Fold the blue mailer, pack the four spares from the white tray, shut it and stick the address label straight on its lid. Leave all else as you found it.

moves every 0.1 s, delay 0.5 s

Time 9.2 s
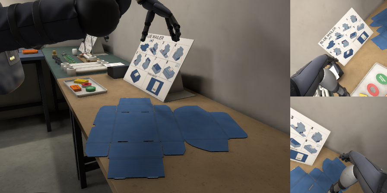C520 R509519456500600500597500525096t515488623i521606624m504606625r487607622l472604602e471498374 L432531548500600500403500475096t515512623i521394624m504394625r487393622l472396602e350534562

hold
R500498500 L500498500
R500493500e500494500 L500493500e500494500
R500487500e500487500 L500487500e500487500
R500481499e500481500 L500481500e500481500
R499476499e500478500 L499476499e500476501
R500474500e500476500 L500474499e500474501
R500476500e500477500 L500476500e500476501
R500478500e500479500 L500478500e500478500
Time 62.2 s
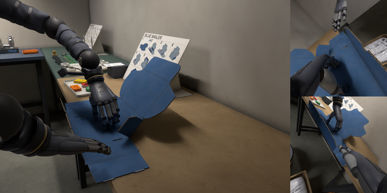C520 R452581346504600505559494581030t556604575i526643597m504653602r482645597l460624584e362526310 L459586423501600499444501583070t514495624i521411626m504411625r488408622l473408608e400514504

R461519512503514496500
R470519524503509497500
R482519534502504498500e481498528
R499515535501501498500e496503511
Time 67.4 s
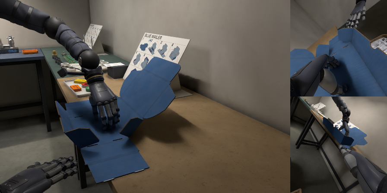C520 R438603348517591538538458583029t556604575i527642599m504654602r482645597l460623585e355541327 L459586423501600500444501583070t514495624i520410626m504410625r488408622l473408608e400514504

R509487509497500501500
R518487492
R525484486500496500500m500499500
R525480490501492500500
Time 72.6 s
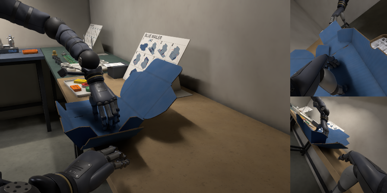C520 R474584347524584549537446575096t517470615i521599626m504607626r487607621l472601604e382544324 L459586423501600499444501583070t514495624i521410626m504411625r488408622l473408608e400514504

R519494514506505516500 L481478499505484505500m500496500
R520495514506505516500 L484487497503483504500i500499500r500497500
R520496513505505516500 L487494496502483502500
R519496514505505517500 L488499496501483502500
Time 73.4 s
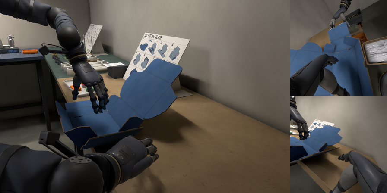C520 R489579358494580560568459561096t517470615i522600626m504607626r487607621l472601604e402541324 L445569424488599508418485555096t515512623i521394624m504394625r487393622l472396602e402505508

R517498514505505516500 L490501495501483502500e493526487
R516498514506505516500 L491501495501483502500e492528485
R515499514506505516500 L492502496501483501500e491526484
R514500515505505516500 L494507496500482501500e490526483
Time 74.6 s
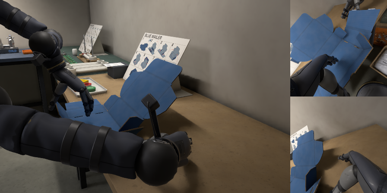C520 R508576377461544581592509539096t517470615i522600626m504607626r487607621l472602604e430535338 L436577418479598497403479485096t515512623i521394624m504394625r487393622l472396602e395528492

Lm502499501
hold
R502501500 Lt500499500m502497502
L498511501m503496502
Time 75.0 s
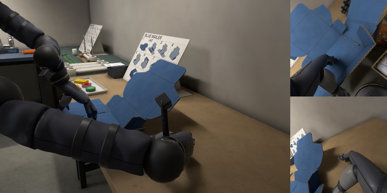C520 R509575379460541582592514537096t517470615i522600626m504607626r487607621l472602604e431535339 L438584418481598496404481482096t515513623i521394624m503395624r487393622l472396602e392532491

Lt500499500m503496503
Lm503495503
R503501499
Lt500501500m503494502
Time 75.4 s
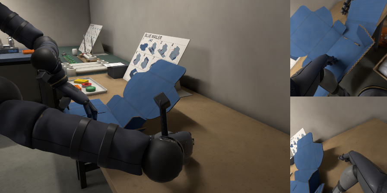C520 R509576379460541582592514537096t517470615i522600626m504607626r487607621l472602604e430535339 L438584418484599497403484481096t515513623i521394624m503396624r487393622l472396602e392533491

hold
R502502500 Lm503493501
hold
Rl500502499 Lm503492500
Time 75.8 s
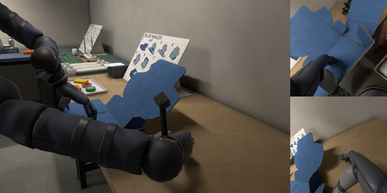C520 R509575379460541582592514537096t517470615i522600626m504607626r487607621l472602603e431535339 L438584418485599497403484481096t515512623i521394624m503396625r487393622l472396602e392533491

hold
Lm504491500
hold
Lm504491500
Lm504490500
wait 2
Lm504489500
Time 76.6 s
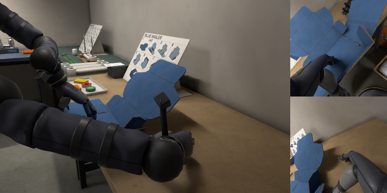C520 R509575379460541582592514537096t517470615i522600626m504607626r487607621l472604602e431535339 L437584418485599497403484481096t515513623i521394624m504395626r487393622l472396602e392533491

hold
Lm504489499
hold
Lm504489499
Lm504488499
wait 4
Lm504487498
hold
R500502502500499501500
R490502509499497504500
R481502517498495507500
R481500522497495508500
R486499526496496509500e493501494 Lm504487499
R490498528495496510500e498499496
R491498527494497509500e501499499
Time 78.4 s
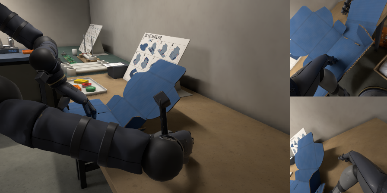C520 R506575380458540581591516539096t517470615i522600626m504607626r487607621l472604602e429536338 L437584418484599497403484481096t515513623i521394624m504394625r487393622l472396602e392533490

R491499525495497507500e500501501
R490501524497497506500
R489502523498497505500
R489501520499498504500 L501512502499503506500
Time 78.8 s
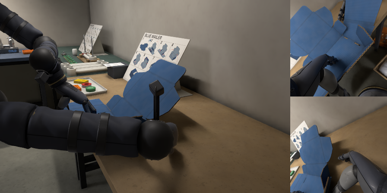C520 R498574391448539576585530544096t516470615i522600626m504607626r487607621l472604602e426537336 L437584418484599497403484481096t515513623i521394624m504394625r487393622l472396602e392533490

R487500510499499502500i501505498 L500511504499510508500m504486498
R486499499 L500510507499516511500
R486498493499500500500 L500509509500519512500
R487498493 L500509509500520512500m503489499
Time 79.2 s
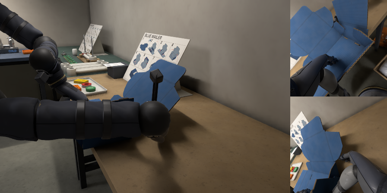C520 R493573401441538571580539545096t516470615i521600626m504607626r487607621l472604602e425538337 L437584418485599497403484481096t515513623i521394624m504394625r487393622l472396602e392533490

R487499494499501501500 L500509509500520512500m502491500
R487499494 L500509510501519512500t500499500m502494501
R487499494499501502500 L499510510501519512500m502497501
R488500495499501502500 L500510509501520513500m502499501
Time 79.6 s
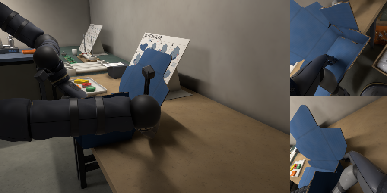C520 R486572402439538570579541546096t516470615i522601626m504607626r487607621l472604602e421538333 L437583420479598502402479498096t515513623i521394624m505389624r487393622l472396602e393530494

R488500495499501503500 L500510510502520513500t499499500m502501502
R489500495499501503500 L500510509502518513500m503503502
R493500497i500499500 L498511507502511511500m503504503e505494498
Rm500496500r501497502 Lm503505503
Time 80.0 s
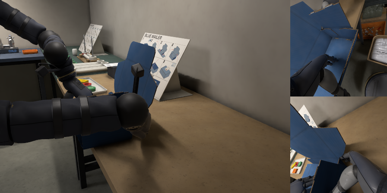C520 R480571399440539570579543544096t516470615i522602625m504607626r487607621l472604602e415538327 L438582423473596510407472523096t516512623i521394624m504385624r487393622l472396602e394526498

R499501501m499493500r501495503 Lt499499500m502504503
Rm499492500r502493503 Lt499498500m502505503
Rm499492501r502493502 Lt499497500m502506502
Rr502494501 Lt499497500m502506502
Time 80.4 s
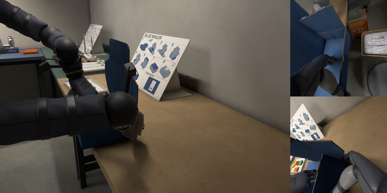C520 R476570397440538570578546542096t516470615i522603625m504609625r487609621l472604602e411537324 L439581426470594517417465543096t516512623i521394624m504388624r487393622l472396602e396523500

Ri500503499m500496502r502496500
Ri500505498m500499502r503499498 Lt499498501m501506503
Ri501507498m500502501r503501498
Ri501506498m500503500r502503498 Lm500507503
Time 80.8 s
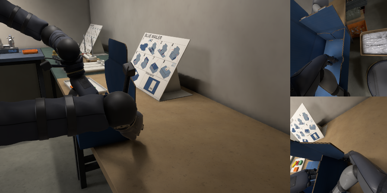C520 R476571397440538570579546542096t517470615i522599626m504605625r487606623l472604602e411537323 L440581426470594517417465544096t516510623i521394624m505390625r487393622l472396602e397522500

Rm500504499r501504499
Rm500503498r498503500 Lm500508503
Rm500500498r496499502 Lt498497500m501509503
Rm500496498r497498502
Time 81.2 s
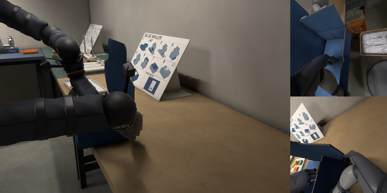C520 R476571397440538570578546542096t517470615i522600626m504605626r489606621l472604602e411536323 L440581426470594517417465544096t516511622i521394624m505391624r487393622l472396602e397522500

Rm500492500r500497501 Lm501510504
Rm500490501r501496501 Lt499498501m501510504
Ri500501500m500488503r502494502 Lm501511504
Rm500490504r501494502
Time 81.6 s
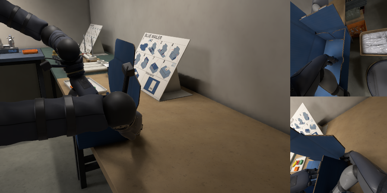C520 R475570397440538570578546542096t516470615i523605624m504610624r488609620l472604602e411537323 L439581426469594517417465544096t516510623i521394624m504391624r487393622l472396602e397522500

Lm500511503
Lm500511503
Lm500512503
Lt498496500
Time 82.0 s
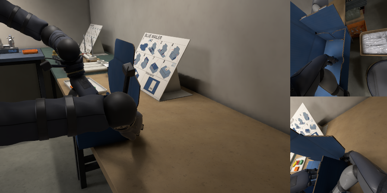C520 R476571398440538570578546542096t516470615i523605624m504605624r488607621l472604602e411537324 L440581426470594517417465544096t516511623i521394624m504392625r487393622l472396602e397522500

hold
hold
Lt498498501
Lm501512503
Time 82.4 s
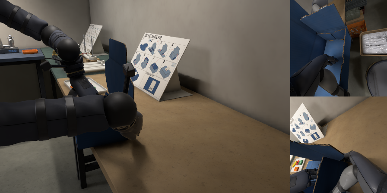C520 R476571397440538570578546542096t516470615i523606624m504601627r488605622l472604602e411537324 L439581426470594517417465544096t516510623i521394624m504393625r487393622l472396602e397522500

Lt498497501
hold
Lt498496501
Lm500511503
Lt497497500
Lm500506502
L496511505m500503502
Lm500500502
Lm500499502
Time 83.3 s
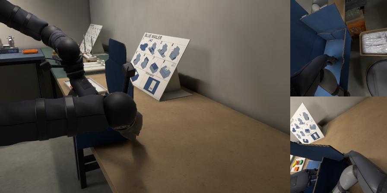C520 R476571397440538570578546542096t516470615i523606624m504601627r488604623l472604602e411537324 L439581426469594517418465544096t516511623i521394624m505397626r487393622l472396602e397522500

Lt498498501m500497502
Lm500496501
R498500503498506501500 L496511504502499505500t499498501m499494501
R496500505496513501500 L496511503502496506500m499493501
R494500506497516498500m500510497r499505498 L496510503502495506500m499491501
R492502506498516493500m500513495r498507497 L496510503503495506500m499490500
R492504506499514489500m499512495r497508496 L496511502503494506500m499488500
